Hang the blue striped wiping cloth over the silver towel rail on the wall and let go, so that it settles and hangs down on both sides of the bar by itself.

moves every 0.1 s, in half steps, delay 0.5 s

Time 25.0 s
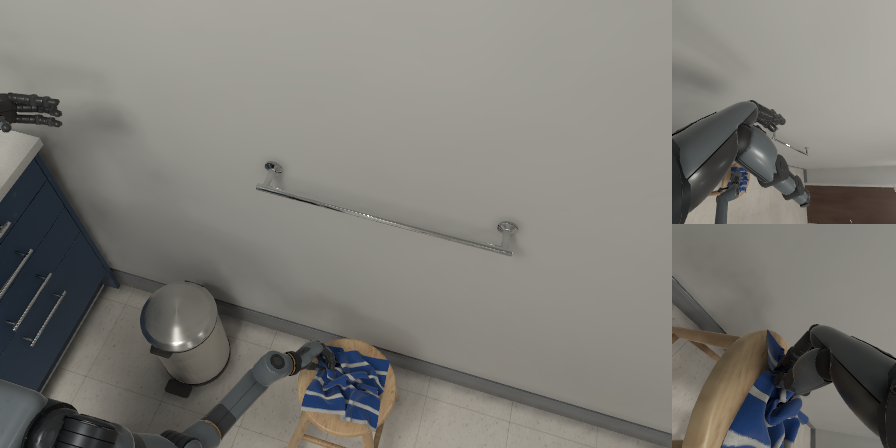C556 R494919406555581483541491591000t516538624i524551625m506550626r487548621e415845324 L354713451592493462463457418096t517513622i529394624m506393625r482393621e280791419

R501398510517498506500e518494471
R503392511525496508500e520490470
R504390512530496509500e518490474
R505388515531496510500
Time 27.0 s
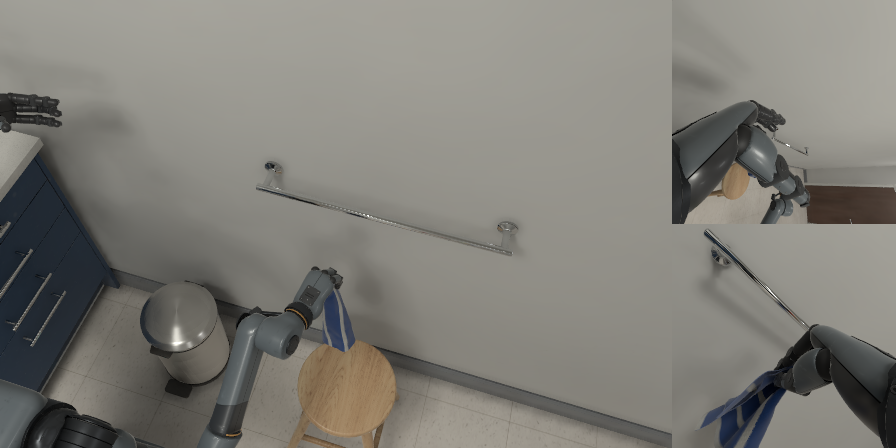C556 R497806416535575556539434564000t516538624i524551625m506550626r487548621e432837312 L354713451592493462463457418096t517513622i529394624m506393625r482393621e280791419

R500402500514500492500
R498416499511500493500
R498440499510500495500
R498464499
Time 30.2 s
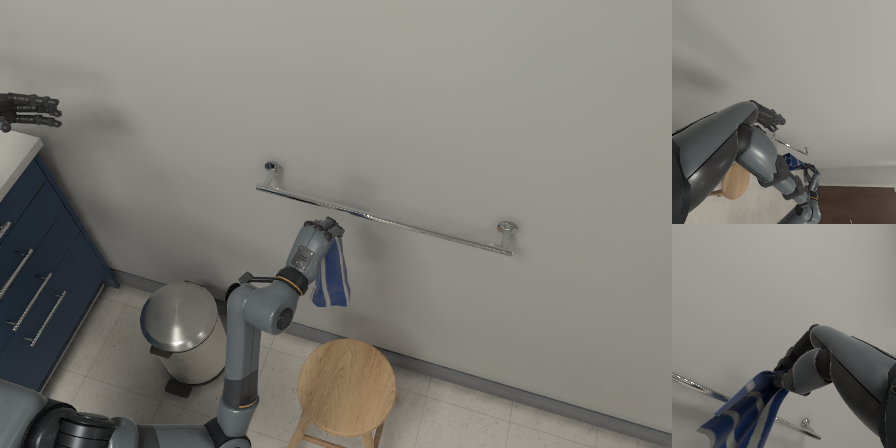C556 R497755417544553573528415545000t516538624i524550625m506550626r487548621e445824326 L354713451592493462463457418096t517513622i529394624m506393625r482393621e280790419

hold
hold
hold
hold
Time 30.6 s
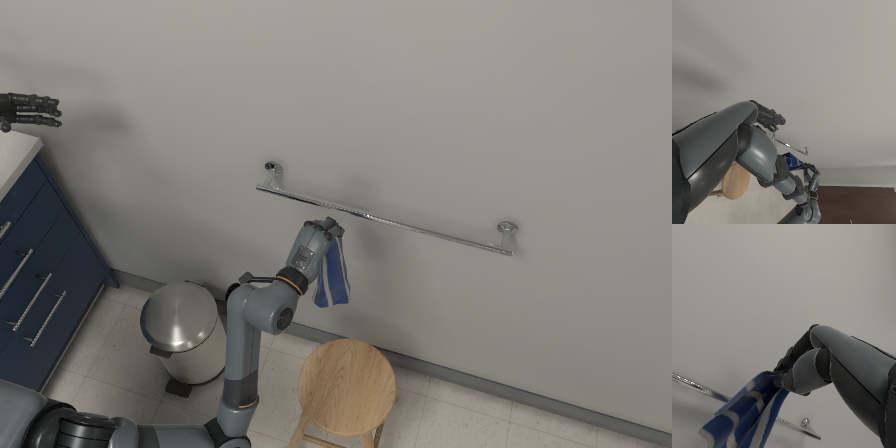C556 R497755417544553573528415545000t516538624i524550625m506550626r487548621e445824326 L354713451592493462463457418096t517513622i529394624m506393625r482393621e280791419

hold
hold
hold
hold
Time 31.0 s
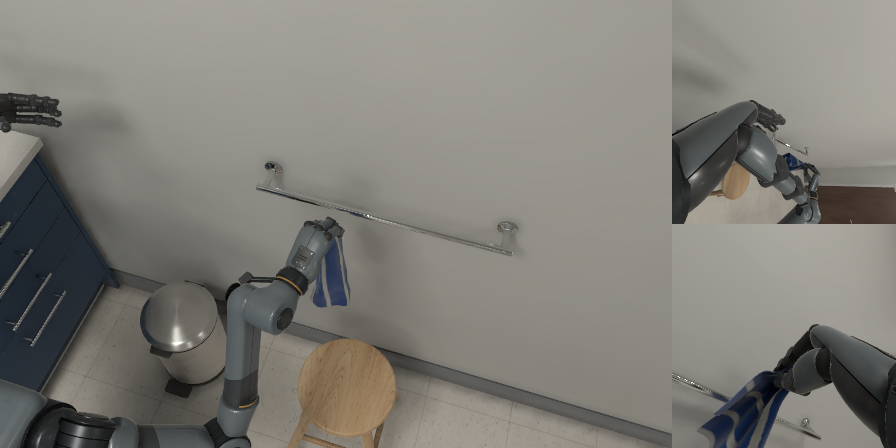C556 R497755417544553573528415545000t516538624i524550625m506550626r487548621e445824326 L354713451592493462463457418096t517513622i529394624m506393625r482393621e280790419

hold
hold
hold
hold
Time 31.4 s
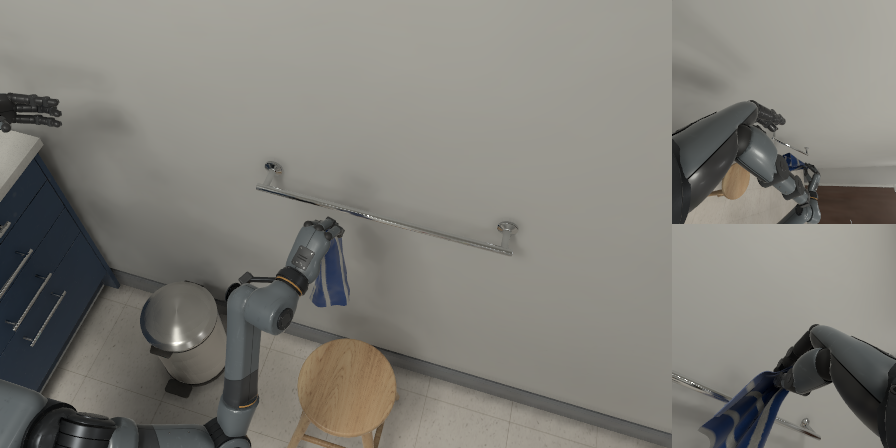C556 R497755417544553573528415545000t516538624i524550625m506550626r487548621e445824326 L354713451592493462463457418096t517513622i529394624m506393625r482393621e280791419

hold
hold
hold
hold
hold
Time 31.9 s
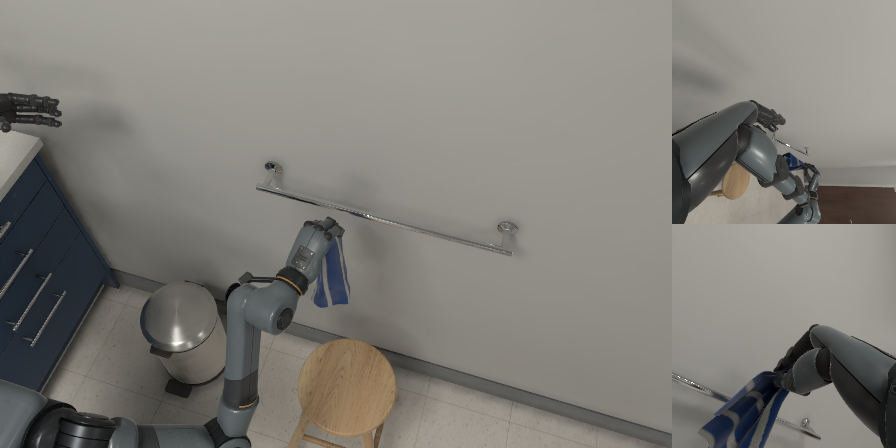C556 R497755417544553573528415545000t516538624i524550625m506550626r487548621e445824326 L354713451592493462463457418096t517513622i529394623m506393625r482393621e280791419

hold
hold
hold
hold
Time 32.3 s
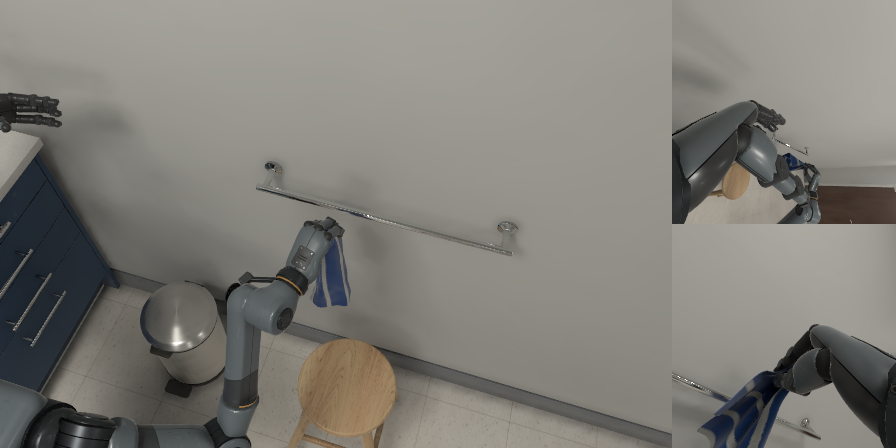C556 R497755417544553573528415545000t516538624i524550625m506550626r487548621e445824326 L354713451592493462463457418096t517513622i529394624m506393625r482393621e280791419

hold
hold
hold
hold
hold
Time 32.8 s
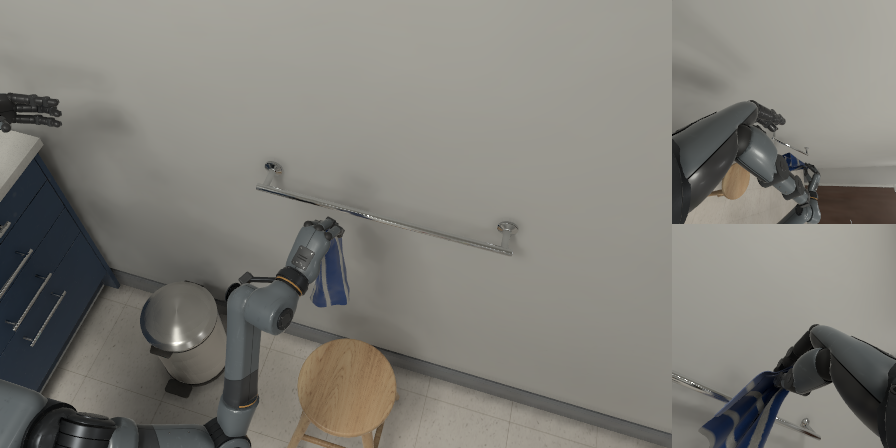C556 R497755417544553573528415545000t516538624i524550625m506550626r487548621e445824326 L354713451592493462463457418096t517513622i529394624m506393625r482393621e280791419

hold
hold
hold
hold
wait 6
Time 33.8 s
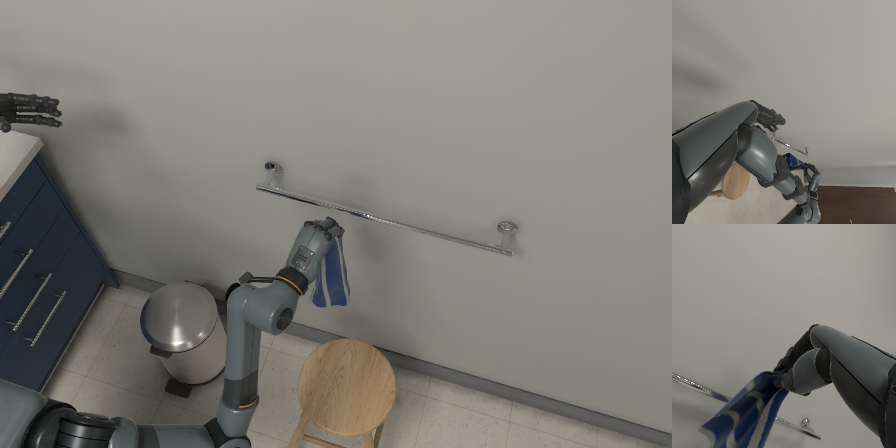C556 R497755417544553573528415545000t516538624i524550625m506550626r487548621e445824326 L354713451592493462463457418096t517513622i529394624m506393625r482393621e280791419

R502482501
R501462503501500498500
R501440505504500498500
R503422507507502497500
R505404508507502497500
R505396508508500495500
R505394508508500495500
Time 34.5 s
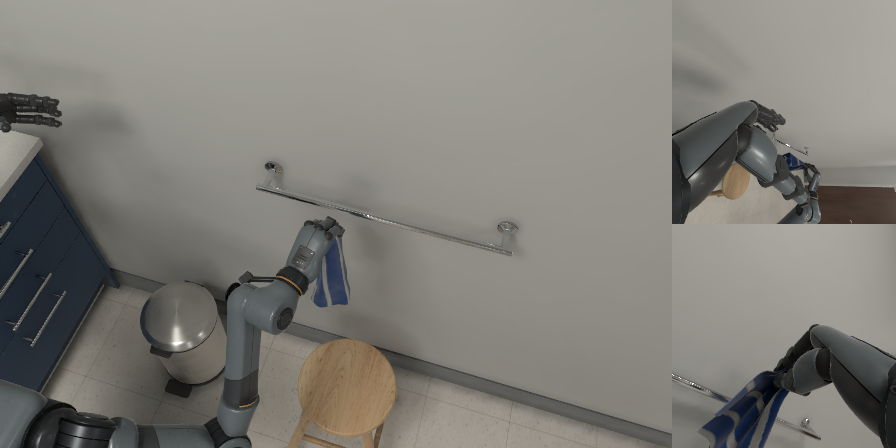C556 R498754418544553573528415545000t516538624i524550625m506550626r487548621e446823326 L354713451592493462463457418096t517513622i529394624m506393625r482393621e280791419

R505394510508500495500
R507398519509502494500
R512404533509502494500
R520424556510500495500
